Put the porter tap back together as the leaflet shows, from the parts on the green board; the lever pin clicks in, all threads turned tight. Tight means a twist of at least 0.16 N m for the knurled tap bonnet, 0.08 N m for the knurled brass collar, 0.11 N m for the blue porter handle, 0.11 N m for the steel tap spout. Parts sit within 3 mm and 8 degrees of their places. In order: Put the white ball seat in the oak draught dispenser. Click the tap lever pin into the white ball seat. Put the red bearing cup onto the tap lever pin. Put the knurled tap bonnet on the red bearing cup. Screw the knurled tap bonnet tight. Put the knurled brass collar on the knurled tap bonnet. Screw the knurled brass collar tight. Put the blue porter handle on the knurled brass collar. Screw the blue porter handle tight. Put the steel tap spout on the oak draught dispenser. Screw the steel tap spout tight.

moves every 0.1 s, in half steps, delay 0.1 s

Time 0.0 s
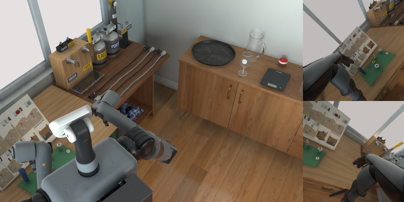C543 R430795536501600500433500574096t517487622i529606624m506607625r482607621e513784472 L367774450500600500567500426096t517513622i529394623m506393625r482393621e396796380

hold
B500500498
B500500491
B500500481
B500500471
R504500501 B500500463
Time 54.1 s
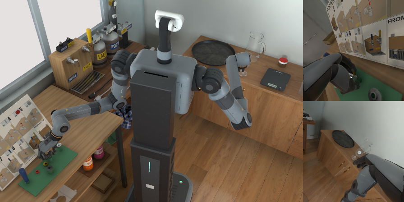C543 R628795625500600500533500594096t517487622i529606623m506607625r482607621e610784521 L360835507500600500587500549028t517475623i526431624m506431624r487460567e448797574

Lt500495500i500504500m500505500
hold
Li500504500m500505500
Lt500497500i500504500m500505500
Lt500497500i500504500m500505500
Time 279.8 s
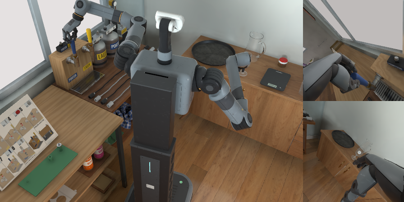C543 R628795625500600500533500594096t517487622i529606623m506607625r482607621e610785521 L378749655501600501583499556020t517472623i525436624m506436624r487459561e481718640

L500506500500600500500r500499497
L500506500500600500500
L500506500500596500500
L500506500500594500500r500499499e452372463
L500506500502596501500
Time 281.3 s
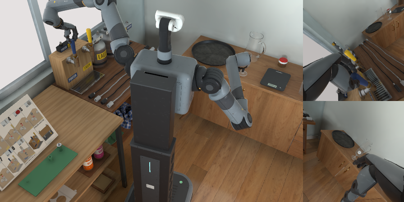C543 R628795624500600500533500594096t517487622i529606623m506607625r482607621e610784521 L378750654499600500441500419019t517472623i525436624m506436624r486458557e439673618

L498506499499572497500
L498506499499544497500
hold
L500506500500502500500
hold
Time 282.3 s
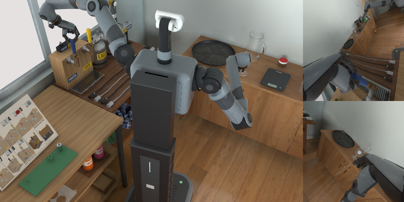C543 R628795625500600500533500594096t517487622i529606623m506607625r482607621e610784521 L378750654500600500408500461020t517472623i525436624m506436624r486458557e430680619

L500500500498472499500t500501500i500498500m500498500
L500500500500446500500t500502500i500498500m500498500
L500500500500424500500t500504500i500496500m500495500e538462490
L503498499500408500500t500505500i501494500m500494500r500501504
L503498499500402500500t500503500r500501505
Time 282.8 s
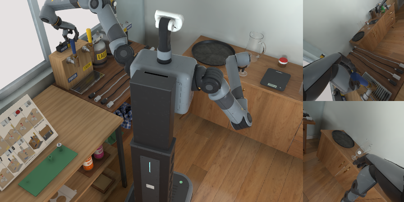C543 R627795625501600500533500594096t517487622i529606623m506607625r482607621e610784521 L378750655500600500428500430027t517476623i525432624m506432624r486458557e435675618

L500498500500402500500r500501505e576474509
L501500503499404502500r500501505
L501500503499404502500r500501504e593496519
L499500502500402500500r500501503
L499500502500402500500r500500502
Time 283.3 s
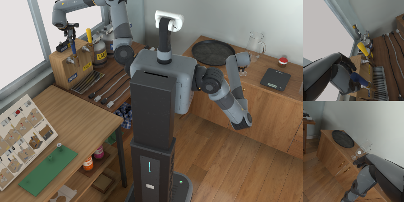C543 R628795625501600500533500594096t517487622i529606623m506607625r482607621e610784521 L378750655500600500514500401035t517479623i526427624m506427624r487460565e457669621

L500500500497404501500e603558540
L499502502497404501500
L499502502499404502500
L499502504497406501500
L499504502498406499500
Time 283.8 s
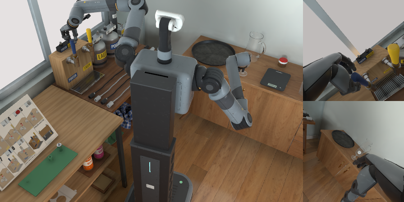C543 R628795625501600500533500594096t517487622i529606623m506607625r482607621e610784521 L378749655500600501588500452035t517479623i526427624m506427624r487460567e483688632

L499504502498402499500e512614526
L499504502498402499500
L498502499497402501500
L498500499498400499500e446546519
L498500499498402499500
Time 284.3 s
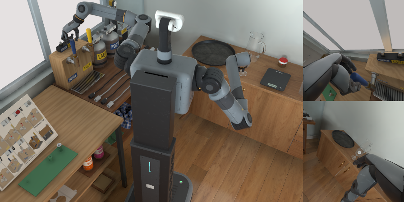C543 R628795625500600500533500594096t517487622i529606623m506607625r482607621e610784521 L378750655500600501591500540035t517479623i526427624m506427624r487460567e485717639

L499500497498414499500e430504511
Re499504502 L499500497499430497500
L500498500499460497500e460496504
L499498497498486499500
hold
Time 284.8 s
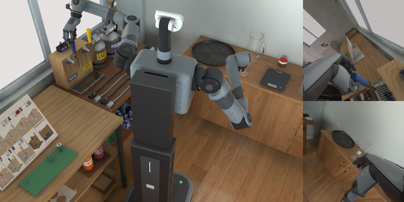C543 R627795625501600500533500594096t517487622i529606623m506607625r482607621e610784521 L377750655499600500543501590035t517479623i526427624m506427624r487460567e469719642

hold
L502500501t500499500i500501500m500502500
Lt500496500i500504500m500505500
hold
Lt500496500i500503500m500505500
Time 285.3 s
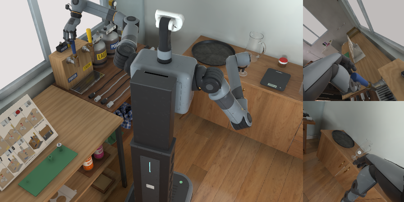C543 R628795625500600500533500594096t517487622i529606623m506607625r482607621e610784521 L377750655500600500543501590032t517478623i526429624m506429625r487460567e469719642

Lt500497500i500503500m500505500
Lt500497500i500503500m500505500
Lt500497500i500503500m500501500
Lt500502500i500503500
Li500503500
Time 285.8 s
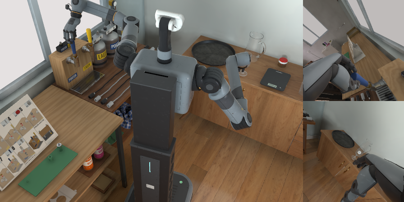C543 R628795625500600500533500594096t517487622i529606623m506607625r482607621e610784521 L377750655500600500543501590024t517475623i525435624m506434625r487460567e469719642

Lt500497499i500499500m500502499
Lt500488498i500503499m500506498r500500498
Lt501485497i500505499m500507498r500500497
L500500500500504500500i500506498r500500497
L500502500501524498500i499507498m500508497r500500497
L499504502503550499500t501487497r500500497
L501504503502576501500t501486496m500509497r500500497e565494490
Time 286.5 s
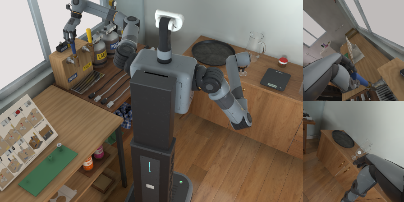C543 R628795625501600500533500594096t517487622i529606623m506607625r482607621e610784521 L377750655500600500550500587020t517472623i525435624m506436625r487460563e471719641

L501506503500592500500t501484496i499508498r500500497
L501506503500598500500t501482495m500510497r500500497
L501506503500598500500m500510496e552448481
L499508502500600500500i499508498r500499498
L500508500502600501500
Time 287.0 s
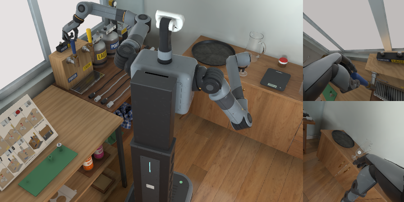C543 R628795625500600500533500594096t517487622i529606623m506607625r482607621e610784521 L378750655501600500598499522020t517472623i525436624m506436625r487460559e486712638

L502506501502596501500e479378469
L500506500500594500500r500499499
L500506500500596500500
L500506500501598498500e405394450
L500506500501600498500
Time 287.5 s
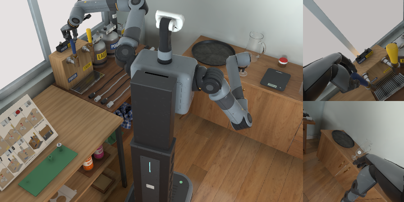C543 R628795624500600500533500594096t517487622i529606623m506607625r482607621e610784521 L378750655500600499577500436020t517472623i525436624m506436624r487458557e479682629

L500506500503600499500
L500506500503600499500e393468465
L500506500501600498500
L500506500501600498500
L498506499501598498500e412520485
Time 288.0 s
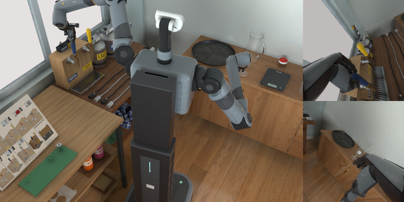C543 R628795624500600500533500594096t517487622i529606623m506607625r482607621e610784521 L378750655499600500493500400020t517472623i525436624m506436624r486458557e451669619

L498506499499598497500
L498506499499598497500
L498506499501588498500e446538502
L498506499500572500500
L498506499500544500500
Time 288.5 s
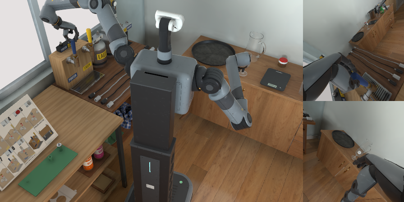C543 R628795625500600500533500594096t517487622i529606623m506607625r482607621e610784521 L378750655500600500417500444020t517472623i525436624m506436624r486458557e432676617

hold
hold
L498504499t501484496i499507498m500508497
L498502499t500493499i500503500m500504499
L499500502498500499500t500501500i500499500m500499500
L499502502498496499500t500501500
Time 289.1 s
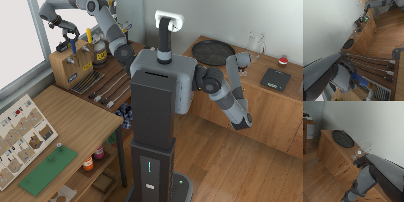C543 R628795624500600500533500594096t517487622i529606623m506607625r482607621e610784521 L378750655500600501408500461020t517472623i525435624m506436625r486458557e430679618

L500502500498472499500t500502500i500498500m500498500
L500500500500442500500t500502500i500498500m500498500e523470489
L502500501500418500500t500504500i500496500m500495500
L503498499500404500500t500505500i501494500m500494500r500501505
L502498501500398500500i500496500r500502506e572462501
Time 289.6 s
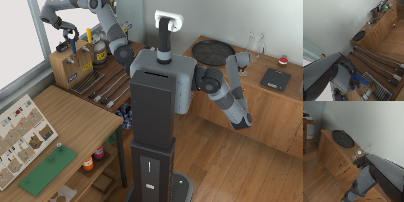C543 R627795625501600500533500594096t517487622i529606623m506607625r482607621e610784521 L378750655500600500430500429028t517476624i525432625m506432625r486458557e435674617

L501498503501398503500t500501500i500498500r500502507
L499498502499398502500r500501505
L500500500500398500500e600502524
L500502500500396500500r500500502
L499500502499398502500e609546540
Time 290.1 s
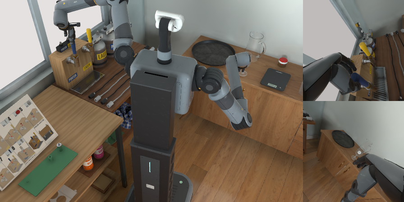C543 R628795625501600500533500594096t517487622i529606623m506607625r482607621e610784521 L378750655501600500521500402035t517479624i526428625m506428625r487460565e458669621

L499500502497402501500
L501502503498404499500
L499504502498406499500
L499504504497408501500
L499504504497404501500
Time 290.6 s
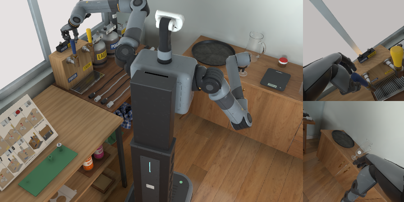C543 R628795625501600500533500594096t517487622i529606623m506607625r482607621e610784521 L378749655501600501591500460035t517479624i526428625m506428625r487460566e485691632

L499502502498398499500
L498502499498396499500
L498502499498396499500e453556519
L499502497498396499500
L499500497498396499500e418510515
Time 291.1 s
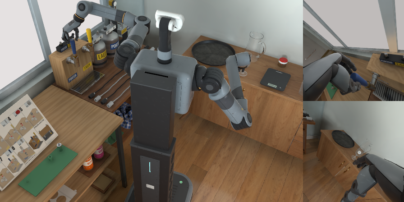C543 R628795625500600500533500594096t517487622i529606623m506607625r482607621e610784521 L378750656500600501586500551035t517479624i526428625m506428625r487460566e483718639

L499500497498404499500
L499498497499420497500
L499498497499448497500
L501498498499478497500
L501500498
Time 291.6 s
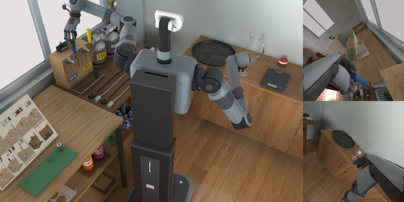C543 R627795625500600500533500594096t517487622i529606623m506607625r482607621e610784521 L377750655499600500525500597035t517479624i526428625m506428625r487460566e464719642

L502500501501500498500
hold
hold
L498500499
hold
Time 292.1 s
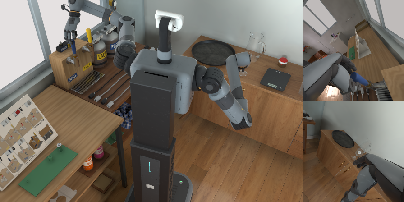C543 R628795625500600500533500594096t517487622i529606623m506607625r482607621e610784521 L378750655500600500523500597035t517479624i526428625m506428625r487460566e463719642

hold
Lt500499500m500501500
Lt500495500i500505500m500506500
hold
Lt500495500i500505500m500506500
Lt500496500i500505500m500506500
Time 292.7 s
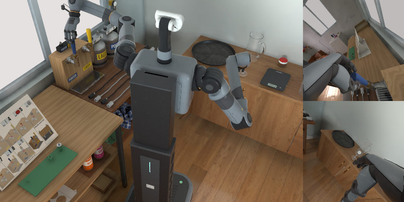C543 R628795625501600500533500594096t517487622i529606623m506607625r482607621e610784521 L378750655500600500523500597026t517475624i525432625m506433625r487460566e463719642

Lt500496500i500505500m500500499
Lt500501500i500505500
Lt500491498i500504499m500507498
Lt502476492i499510496m500514495r500500498
Lt502475492i499510496r500500497
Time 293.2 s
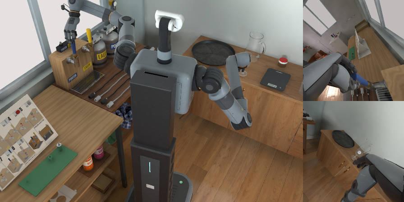C543 R628795625500600500533500594096t517487622i529606623m506607625r482607621e610784521 L378750655500600500523500597020t517472624i525437625m506436624r487460566e463719642

Lt503473490i499511496m500513495r500500497
L500500500500518500500t503472489i499512496m500515494r500500497e522494499
L501500498500546500500r500500497
L503500499500574500500t503471488i499513495m500516493r500500497
L502502501502596501500t504468486i499516494m500518492r500500497e584506491
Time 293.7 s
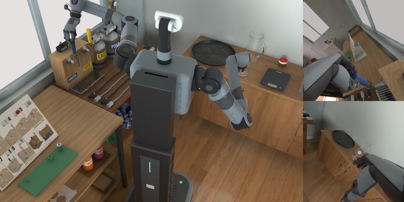C543 R627795625501600500533500594096t517487622i529606623m506607625r482607621e610785521 L377750655500600500545500589019t517471623i525437624m506435625r487460561e468719642

L502502501502606501500t505465484i499518493m500520490r500499497
L501502498500608500500t505463483m500521490e575468481
L500504500500606500500r500499498
L500506500502604501500r500499499e534418478
L500508500502600501500
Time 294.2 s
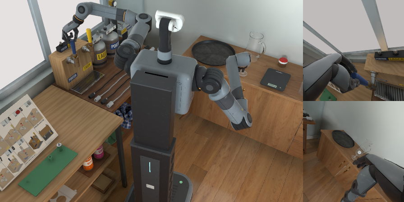C543 R628795624500600500533500594096t517487622i529606623m506607625r482607621e610784521 L378750655501600500599499512018t518471623i525437624m506435625r487459557e487713638

L500510500500596500500r500499499e477378470
L498512499500594500500
L500514500501594498500
L499516502501596498500
L499520502501600496500
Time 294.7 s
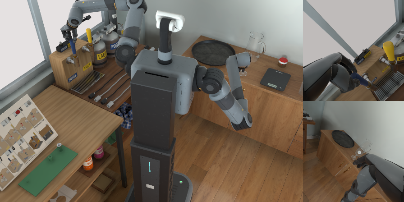C543 R628795624500600500533500594096t517487622i529606623m506607625r482607621e610784521 L378750655499600499571500430018t518471623i525437624m506435625r486458556e479682629

L499522502501604496500e382446461
L497524501501594498500e395470468
L498526499499576497500e416492480
L499526502500546496500
hold
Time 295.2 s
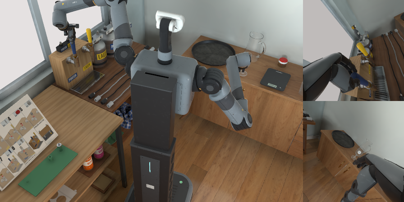C543 R628795624500600500533500594096t517487622i529606623m506607625r482607621e610784521 L378750654498600501498501400018t519470623i525436624m506436624r486458556e454669620

L497524501
hold
hold
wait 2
L495528496499516497500
L494530493497530497500
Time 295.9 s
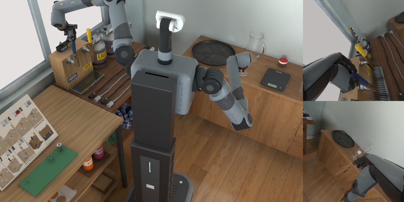C543 R628795624500600500533500594096t517487622i529606623m506607625r482607621e610784521 L378750655499600501495501400018t519470623i525436624m506436624r486458556e451669620

L492532493497534497500
L489536490497534497500
L489538490497534497500
L488538491496534499500
L489538494496534499500
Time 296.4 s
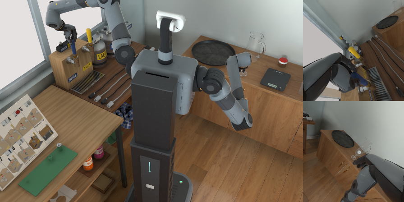C543 R628795624500600500533500594096t517487622i529606623m506607625r482607621e610784521 L378750653499600502465501406018t520470623i525436624m506435624r486458556e443671618

L489538496494534498500e465518498
L489538496494534498500
L489538496497534497500
L489538494496534499500
L488538493494534498500
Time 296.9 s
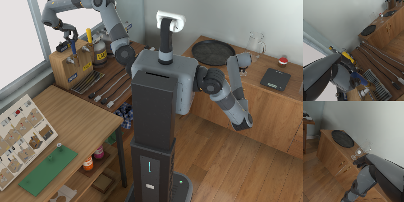C543 R629795624500600500533500594096t517487622i529606623m506607625r482607621e610784521 L378750653499600502437501422018t522469623i525435624m506435624r486458556e436674617

L487538495494534498500
L488538493494530498500
L488538493494518498500
hold
L488538493496502500500
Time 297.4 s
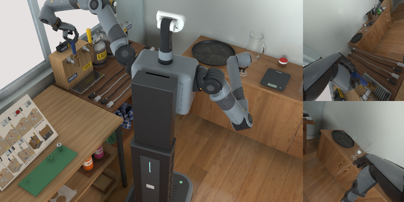C543 R629795624500600500533500594096t517487622i529606623m506607625r482607621e610784521 L378750653500600502419501442018t522469622i525435624m506435624r486458556e432678618

hold
hold
L492530499
L494524504
L497518509
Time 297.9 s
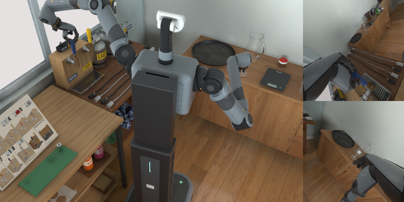C543 R628795624500600500533500594096t517487622i529606623m506607625r482607621e610784521 L378750653499600502418500442018t522469622i525435624m506435624r486458556e432677618

L500512511
hold
L499512504
L499512502
hold
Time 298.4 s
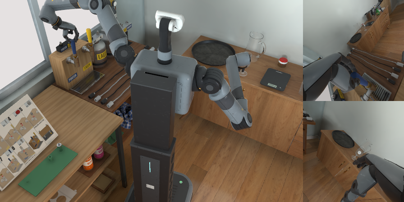C543 R628795625500600500533500594096t517487622i529606623m506607625r482607621e610784521 L378750654499600500418500442018t520469622i525435624m506435625r486458556e433677618

Lt501473489i499515495m500516493
Lt500490497i500505499m500506498
Lt500501500i500499500m500499500
L497512501t500501500i500499500
Lt500501500i500498500m500498500
Lt500501500i500498500m500498500
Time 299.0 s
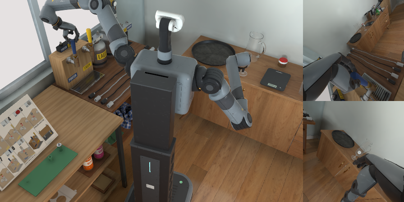C543 R628795625500600500533500594096t517487622i529606623m506607625r482607621e610784521 L378751654499600500418500442023t520472623i525433625m506433625r486458556e433678619

Lt499505500i501495500m500494500r500501502
Lt498511500i501489500m500489499r500501505
L501498498t497510500i501492500m500492499r500501505
L500492500t498505501i500497500m500497500r500501506
L500482500r500501505
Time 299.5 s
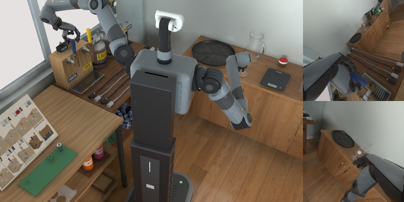C543 R628795625500600500533500594096t517487622i529606623m506607625r482607621e610784521 L378751654500600500418500442043t518483623i526423625m506423624r487459561e433678619

L500466500r500501504e500486489
L500456500t499500500
L501460498t499500500r500500501
L501472498
L498486499
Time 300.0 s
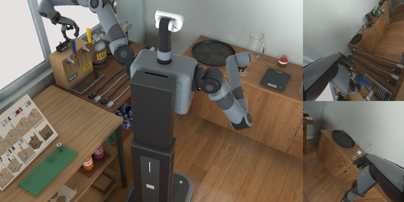C543 R628795625500600500533500594096t517487622i529606623m506607625r482607621e610784521 L378742654499600500418500442043t517483624i526424625m506424625r487460566e434675617

hold
hold
hold
hold
hold
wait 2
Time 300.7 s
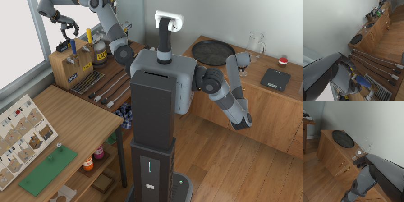C543 R628795625500600500533500594096t517487622i529606623m506607625r482607621e610784521 L378741654500600500418500442043t517483624i526424625m506424625r487460566e434674616

L500500500t500503500i500496501m500505498
Lt500512501i501486502m500520487
Lt500522500i502480501m500527472
Lt500525498i502479498m500525458
Lt500518497i501485497m500513469
hold
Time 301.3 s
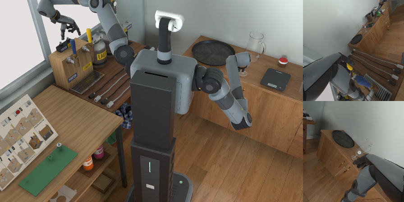C543 R628795625500600500533500594096t517487622i529606623m506607625r482607621e610784521 L378741654500600500418500442063t517507623i528400625m506455587r487460566e434674616

Lm500501494
Lm500500495
hold
hold
hold
hold
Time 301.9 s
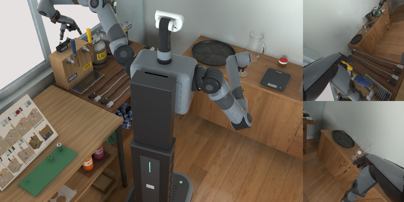C543 R628795625500600500533500594096t517487622i529606623m506607625r482607621e610784521 L378741654500600500418500442070t517513622i529395624m506457575r487460566e434674616

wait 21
L501500498501498498500t500498501i500502501
L505498487498492493500t500488502i499510501
L508498467497484484500t500483502i498515501
L508504437495466473500t500488501i499512500
L507514411493450461500i499511500e478482466
L502526396492438457500i499512500e467486462
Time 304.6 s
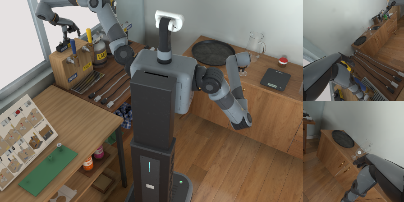C543 R628795625500600500533500594096t517487622i529606623m506607625r482607621e610784521 L380741647512599499428508431049t516498625i528409625m506457575r487460566e433672614

L494538389493432455500t500498498i499512500
L491544392494430457500t500492499i500504500
L489548396494428459500t500490500i500504500
L490552398495426462500t500490500
L492554399496426464500t500499500i499505499
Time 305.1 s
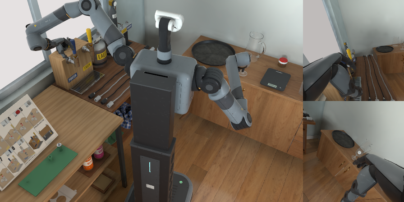C543 R627795625501600500533500594096t517487622i529606623m506607625r482607621e610784521 L380751618548587514491521403034t517490624i526422625m506457575r487460566e423672605

L493556397495426466500t501492499i499513498m500500498r500500498
L493556397497424469500t500499500i500500501m500499500r500500501
L492556399497422473500i500497501r500500501
L496556401496422475500t500499500i501494500m500500501
L499558399498422476500i500498500
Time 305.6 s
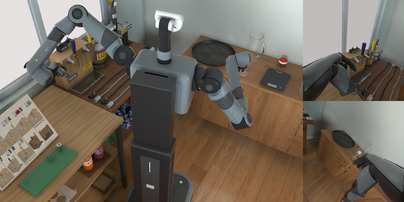C543 R627795625500600500533500594096t517487622i529606623m506607625r482607621e610784521 L378766591549571550563510423026t517484624i526427625m506456574r487460566e409682597

L500558400499420478500i500499500
L502558403501420481500
L501560404501418485500
L502562407504418489500
L505564412506418489500
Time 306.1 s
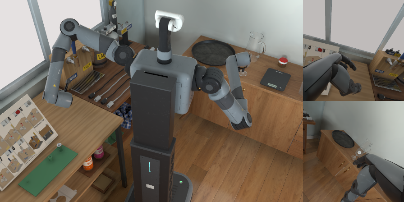C543 R628795625500600500533500594096t517487622i529606623m506607625r482607621e610784521 L376781564513564576599493489025t517482623i526425625m506456575r487460567e399695587

L507568417507418492500
L507570422507418494500
L510574425508416496500
L513578430506416500500
L516582438506416502500
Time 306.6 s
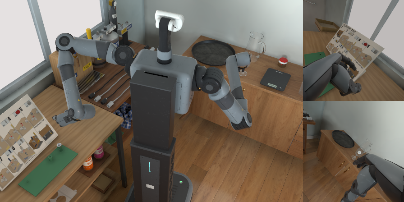C543 R628795625500600500533500594096t517487622i529606623m506607625r482607621e610784521 L377800540457559569577484562025t517482623i526425625m506456575r487460567e394709577

L518584445504416506500
L517584453504418508500
L511578464501424509500
L506560479499442508500
L502542490498460506500
